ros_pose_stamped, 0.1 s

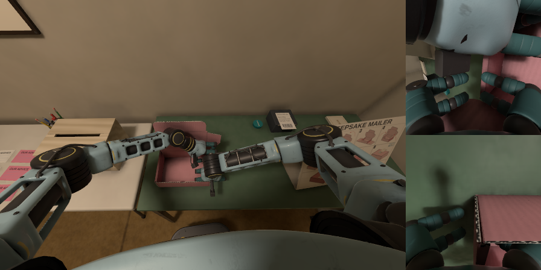R 361 -77 6, 17 -2 -98, 10 100 0, 30, tips 19 -21 109, 19 26 110, -19 21 109, -19 -20 109. L 431 -93 79, -7 -66 -75, 7 74 -67, 17, tips 19 19 112, 19 -15 109, -19 -15 109, -19 19 111. Base. Head -8 55. Camera 123 -10 702, 57 -8 -82, -14 -99 0
right_pose: {position: {x: 0.3614, y: -0.0767, z: 0.0056}, orientation: {x: 0.047, y: 0.995, z: -0.004, w: 0.087}}
right_gripper: {position: 0.0303}
right_thumb: {thumb_x: 0.0185, thumb_y: -0.0206, thumb_z: 0.1090}
right_index: {index_x: 0.0186, index_y: 0.0259, index_z: 0.1101}
right_middle: {middle_x: -0.0186, middle_y: 0.0211, middle_z: 0.1090}
right_ring: {ring_x: -0.0186, ring_y: -0.0203, ring_z: 0.1089}
left_pose: {position: {x: 0.4314, y: -0.0935, z: 0.0787}, orientation: {x: -0.045, y: -0.933, z: 0.356, w: 0.019}}
left_gripper: {position: 0.0172}
left_thumb: {thumb_x: 0.0186, thumb_y: 0.0188, thumb_z: 0.1115}
left_index: {index_x: 0.0186, index_y: -0.0145, index_z: 0.1088}
left_middle: {middle_x: -0.0186, middle_y: -0.0148, middle_z: 0.1092}
left_ring: {ring_x: -0.0186, ring_y: 0.0192, ring_z: 0.1113}
base: {forward: 0.0000, left: 0.0000, turn_left: 0.000}
head: {pan: -0.137, tilt: 0.960}

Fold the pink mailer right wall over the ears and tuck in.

right_pose: {position: {x: 0.3626, y: -0.0771, z: 0.0099}, orientation: {x: 0.047, y: 0.995, z: -0.004, w: 0.087}}
right_gripper: {position: 0.0299}
right_thumb: {thumb_x: 0.0185, thumb_y: -0.0209, thumb_z: 0.1083}
right_index: {index_x: 0.0186, index_y: 0.0257, index_z: 0.1089}
right_middle: {middle_x: -0.0186, middle_y: 0.0209, middle_z: 0.1090}
left_pose: {position: {x: 0.4312, y: -0.0907, z: 0.0909}, orientation: {x: -0.046, y: -0.932, z: 0.359, w: 0.018}}
left_gripper: {position: 0.0258}
left_thumb: {thumb_x: 0.0186, thumb_y: 0.0268, thumb_z: 0.1155}
left_index: {index_x: 0.0186, index_y: -0.0148, index_z: 0.1089}
left_middle: {middle_x: -0.0186, middle_y: -0.0151, middle_z: 0.1093}
left_ring: {ring_x: -0.0186, ring_y: 0.0252, ring_z: 0.1153}
base: {forward: 0.0000, left: 0.0001, turn_left: 0.000}
head: {pan: -0.136, tilt: 0.960}
